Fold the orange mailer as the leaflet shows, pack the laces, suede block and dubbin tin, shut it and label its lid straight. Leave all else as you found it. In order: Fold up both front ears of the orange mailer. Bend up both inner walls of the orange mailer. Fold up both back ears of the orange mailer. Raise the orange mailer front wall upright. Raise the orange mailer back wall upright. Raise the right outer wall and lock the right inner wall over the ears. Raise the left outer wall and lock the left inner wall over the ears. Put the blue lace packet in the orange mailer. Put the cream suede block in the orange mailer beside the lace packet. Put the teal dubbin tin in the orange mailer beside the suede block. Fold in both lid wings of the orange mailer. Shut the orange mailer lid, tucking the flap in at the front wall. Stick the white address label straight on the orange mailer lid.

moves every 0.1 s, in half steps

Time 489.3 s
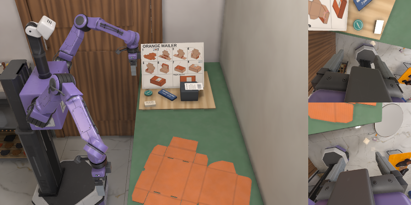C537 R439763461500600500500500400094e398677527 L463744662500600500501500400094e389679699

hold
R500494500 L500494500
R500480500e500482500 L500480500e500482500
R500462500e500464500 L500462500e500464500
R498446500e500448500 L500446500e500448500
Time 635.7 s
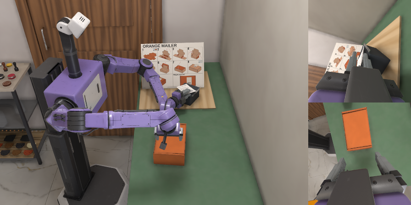C537 R511739505505589545600499490092e427685477 L547770638566505575508599486022e480745673

L508538511485474507500e445634458
L503536524487464507500e446624441
L500536529485456507500e453604420
L499536527483452507500e462582401
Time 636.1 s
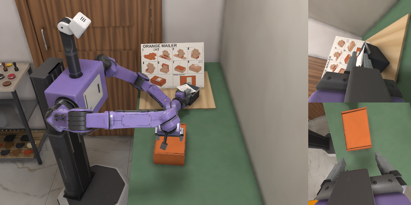C537 R512739505505589545600499490092e427686477 L548770640551508585512598483022e473765664

L500538522482454510500e472562398
L500538518484458509500e479540406
L499540515486468511500e486524427
Le489514457
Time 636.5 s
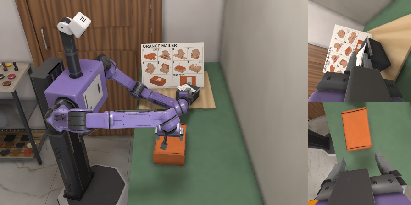C537 R512739505505589545600499490092e427685477 L548770642531513594515597481021e470772648

hold
L504538507
hold
hold
L501522504495500503495
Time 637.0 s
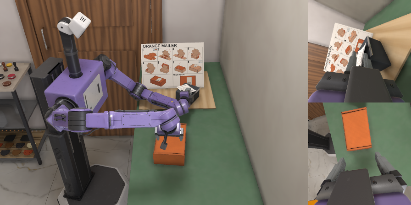C537 R512739505505589545600499490092e427685477 L547770642529514595515597481021e470772646

L500508502500500500479
L500498502
hold
hold
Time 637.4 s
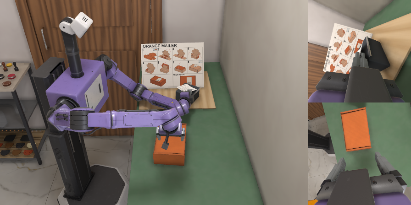C537 R513740506504589545600500490092e427686477 L548771642530513595515597482005e470773646

hold
L500502500
L502496500
L505472493498504500500
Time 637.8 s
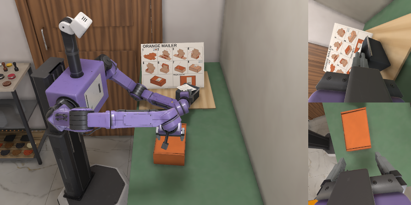C537 R513739506505589545600500490092e427685477 L548771642529514595515597481005e469773645

L509444482496510503500
L513428471493522505500
L515426462489534508500
L507440452488542511500
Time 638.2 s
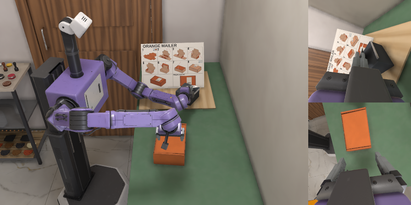C537 R513739505505589545600500490092e427685477 L550761638539518591510597476005e472770647

L495456442486546513500
L482474432484546513500
L477482427484546513500
L473488426483546516500
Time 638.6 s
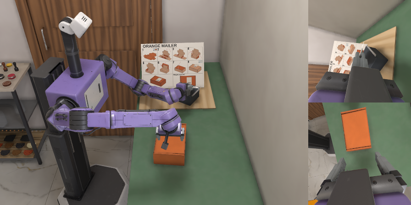C537 R513739506505589545600500490092e427685477 L548755627559529576496594467005e473769651

L473490426485546515500e493506507
L471490424485546515500
L468492423485546515500
L468490421487548515500
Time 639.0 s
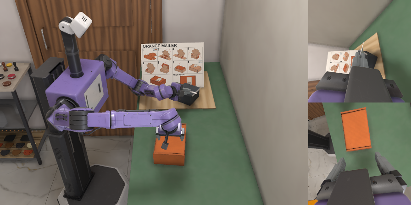C537 R513739506505589545600500490092e427685477 L543753615573540555478590463005e472769652

L466492419486548513500
L466492419488548513500
L463494418490548512500
L463496418494550509500e519470525
